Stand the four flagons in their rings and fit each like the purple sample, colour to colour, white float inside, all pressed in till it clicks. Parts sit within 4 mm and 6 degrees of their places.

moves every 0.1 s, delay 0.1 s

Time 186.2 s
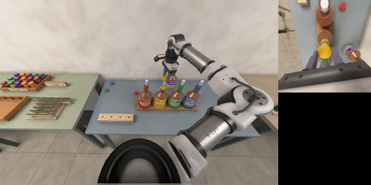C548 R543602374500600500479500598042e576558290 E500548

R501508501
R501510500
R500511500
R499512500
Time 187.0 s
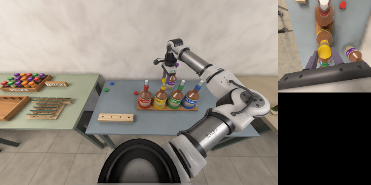C548 R543607375500600501479499598043e577561291 E500548

R500521500
hold
hold
R500509500
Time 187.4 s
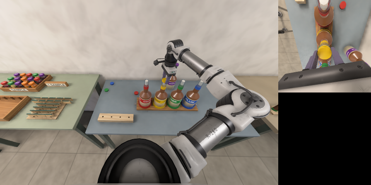C548 R543608375500600502479498598042e577561291 E500548

R500502500499500500514
R500500500499500500500
hold
hold
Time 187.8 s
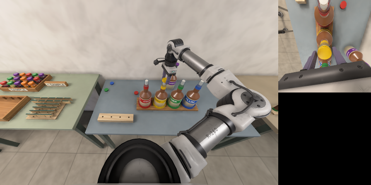C548 R543607374500600501479499598056e577561290 E500548

R500498500
R500489500
R500478500
R500473500
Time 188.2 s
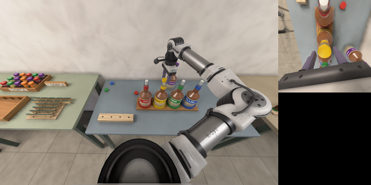C548 R543604374500600500479500598056e576560290 E500548

R500475500
R500486500
R500495500
hold
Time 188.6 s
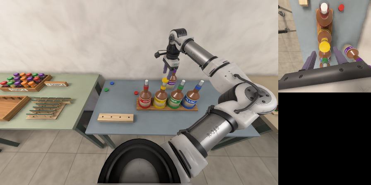C548 R543596374500600500479500598056e575555290 E500548

hold
hold
B501502500
B502506500
B503511500
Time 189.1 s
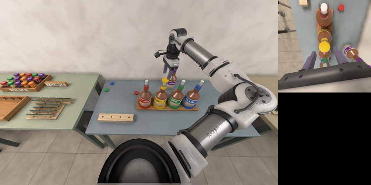C548 R543596374500600500479499598056e575555290 E500548

B504515500
B505519500
B506523500
B508527500
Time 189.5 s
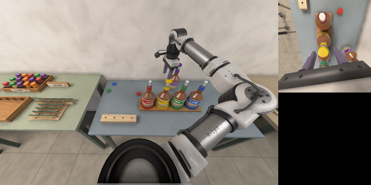C548 R543596374500600500479499598056e576555290 E500548

B509531501
B509534501
B510536501
B510538500
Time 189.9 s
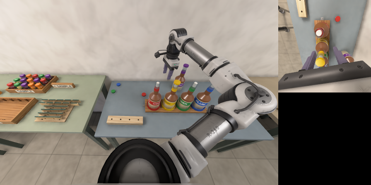C548 R543596374500600500479500598056e577555290 E500548

B511540500
B512542500
B512544501
B512545501
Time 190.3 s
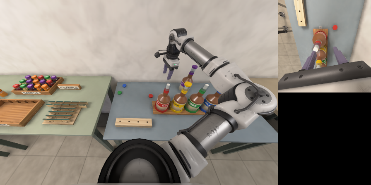C548 R543596374500600500479499598056e577555290 E500548

B512545500
B512544500
B512544501
B512543501
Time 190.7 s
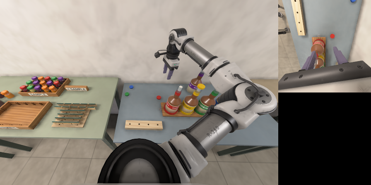C548 R543596374500600500479500598056e577555290 E500548

B512542500
B511540500
B510538500
B509535501
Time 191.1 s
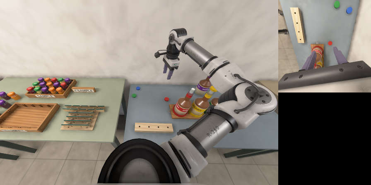C548 R543596374500600500479500598056e577555290 E500548

B509532501
B508529500
B507525500
B506521500
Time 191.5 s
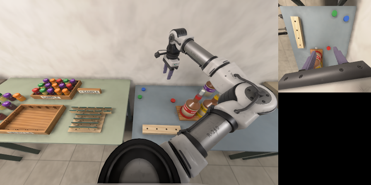C548 R543596374500600500479500598056e576555290 E500548

B505517500
B504513500
B502509500
B501505500
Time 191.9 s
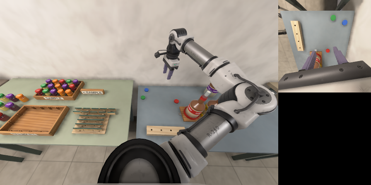C548 R543596374500600500479500598056e576555290 E500548

hold
hold
R502500501
R512497502
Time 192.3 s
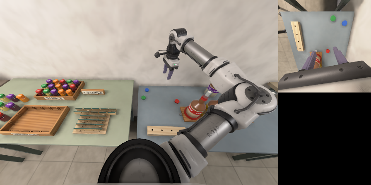C548 R543596374500600500479500598056e575555290 E500548

R524495504
R536505506
R543519508
R540533508
